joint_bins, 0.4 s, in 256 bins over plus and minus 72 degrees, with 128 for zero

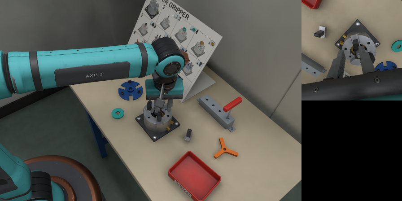R joints 7 -6 106 0 80 -74, 586 -66 145, 0 -1 -100, -92 40 0, 30. Camera 324 -507 840, 27 55 -79, 90 -44 0

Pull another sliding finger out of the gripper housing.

128 127 130 128 126 126 69
